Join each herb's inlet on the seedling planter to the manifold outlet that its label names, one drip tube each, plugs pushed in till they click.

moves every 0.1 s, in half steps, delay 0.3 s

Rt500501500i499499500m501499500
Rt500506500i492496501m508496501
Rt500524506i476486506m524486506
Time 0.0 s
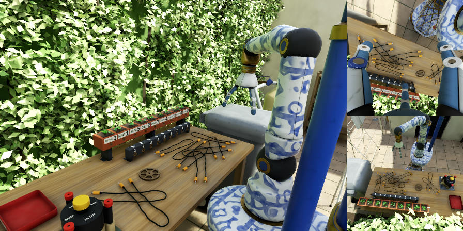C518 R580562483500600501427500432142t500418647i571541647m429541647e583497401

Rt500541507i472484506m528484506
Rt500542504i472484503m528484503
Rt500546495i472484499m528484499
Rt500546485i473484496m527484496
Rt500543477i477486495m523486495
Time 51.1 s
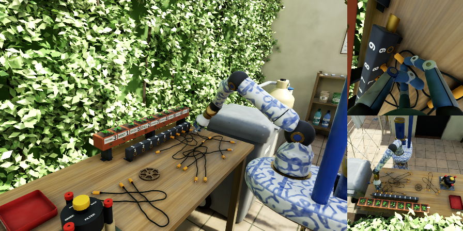C518 R541638591456582536563557447015t500529602i509501644m491502644e578538503

R499500504500496500500
R497498508503494499500
R493498510
R492498509500498500500
R492500509
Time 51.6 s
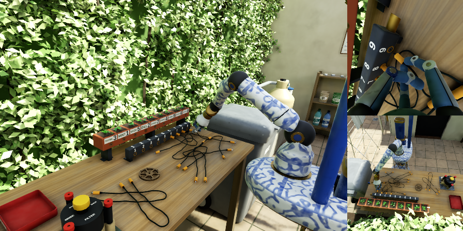C518 R541638591456582535564557448015t500529602i509501644m491502644e578538503

R492500509
R490498508
R491498506
hold
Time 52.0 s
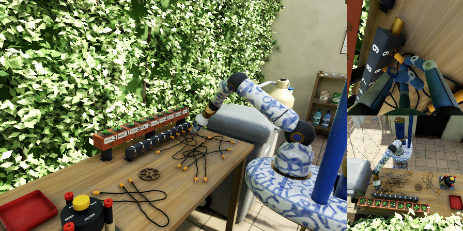C518 R539638593455582535565557450015t500529602i509501644m491502644e577540504

R496498502
R496498502
hold
hold
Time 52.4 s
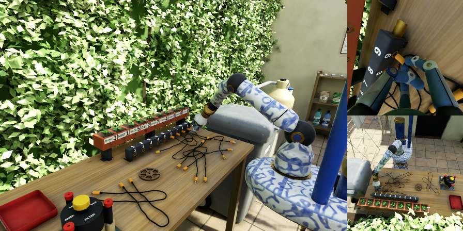C518 R538637594455582535565557450016t500529602i509503644m491504645e577541505

hold
hold
R491498503508500510500
R487496506514500519500e514490507
R486494507510500514500e507498504
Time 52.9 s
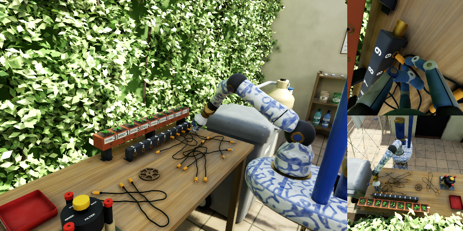C518 R538637594455582535565557450016t500529602i509504644m491505645e577541505

R482496509e501504503
R479494513
R477494513502500501500
R477498513
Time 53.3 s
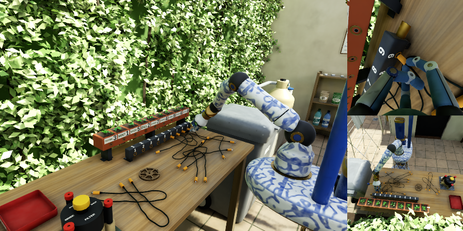C518 R537636594449576540560565453019t500529602i509507645m491508645e579539505

R473496515
R472494517
R471496519
R472498517
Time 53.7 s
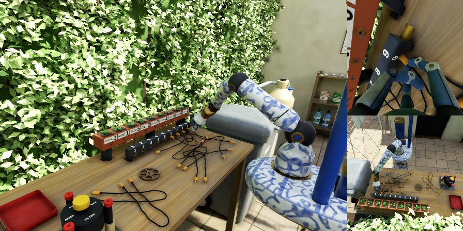C518 R535635596449576540560565453023t500529602i509512645m491512646e578540506

hold
hold
hold
hold
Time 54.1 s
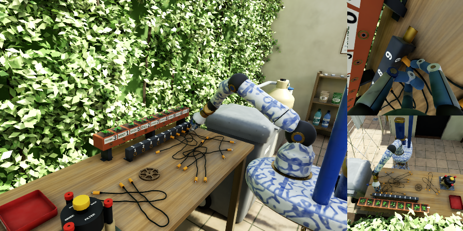C518 R534634597450577540561564453031t500529602i508518645m490519646e578541506

R486508503
R499514494
R509516489
R513514487
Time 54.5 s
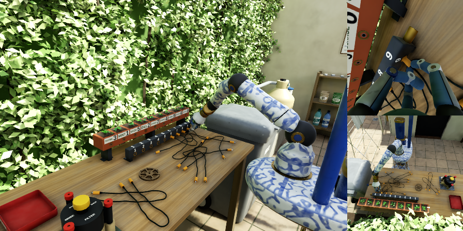C518 R534634597450577540561564453030t500529602i508518645m491518646e578541506

R508508491i486495493m512496494
Ri486501494m511501495
hold
hold
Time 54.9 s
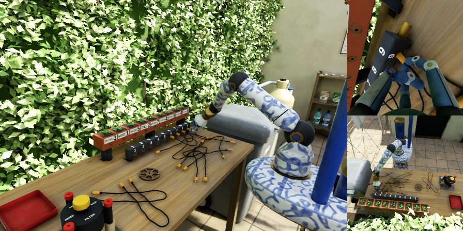C518 R537637594449576540560565454016t500529602i510502644m492503644e579539506

Ri510505499m490506499
Ri512506498m488506498
Ri512505498m488506498
Ri506503501m494503501
Ri498501503m502500503
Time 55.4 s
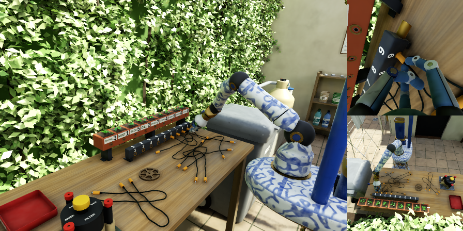C518 R537637594448576540560566454019t500529602i512504643m489505643e580539506

Ri494500504m505499504
Rm506498503
Ri495499501
hold
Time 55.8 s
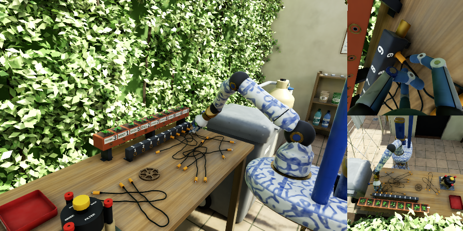C518 R537637594448576540560565454031t500529602i519509644m482509645e580539506

hold
R518474481500496500500
R533450457500490500500
R530448431500476500500
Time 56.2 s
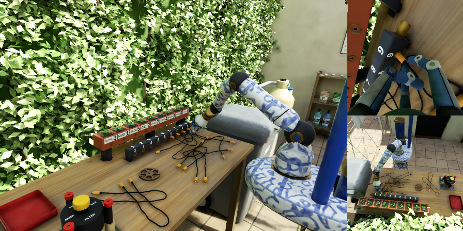C518 R537637594448576540560565454024t500529602i514508646m486508647e580539506

R511460411498462499500e525448466
R494474402497450498500e517462471
R481484398497442498500e512476482
R475494401497438498500e507488490
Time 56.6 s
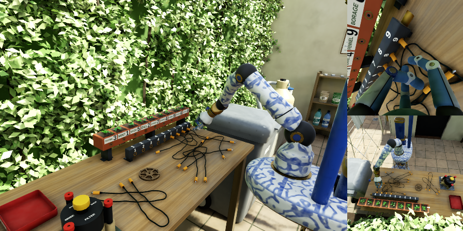C518 R542628583444575534565566462024t500529602i513508646m487508647e584529501

R471498403498436499500e499498494
R470502405498432499500
R467502406498430496500
R466502407499432497500
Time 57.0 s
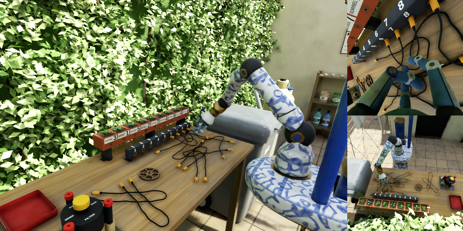C518 R538625560436577507576564493024t500529602i513508646m487508647e587523496

R467502406499432497500
R467502406499434497500
R464502403498436499500
R465504402498440499500
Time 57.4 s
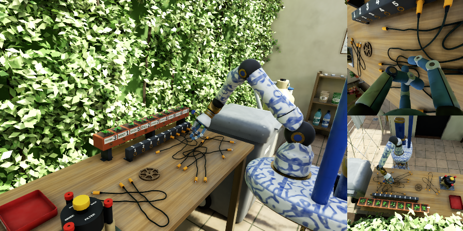C518 R531626539443578476572562531024t500529602i513508646m487508647e585523494

R466508403501444498500e467512470
R468514408501454498500e466512468
R470520419500466500500e472514474
R479530442500480500500
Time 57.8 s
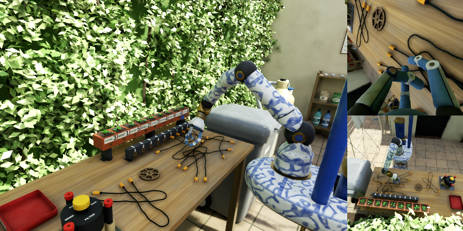C518 R525627516461579453550561561024t500529602i513508646m487508647e580526491

R487536465
R494524484
hold
hold
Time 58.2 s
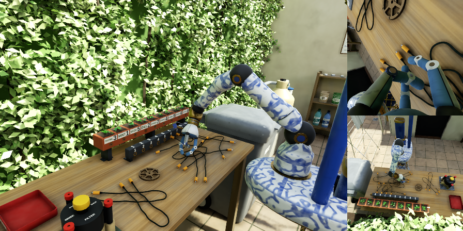C518 R519633500473580446536560571024t500529602i513508646m487508647e574529485

hold
hold
hold
R488514492503500499500
R480526484504502498500
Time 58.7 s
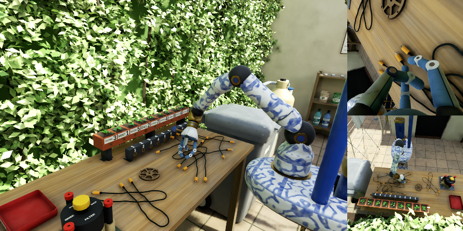C518 R519635499473580446536560571024t500529602i513508646m487508647e573530485

R478532483504504498500
R484532484503504499500
R489528491
R494520494
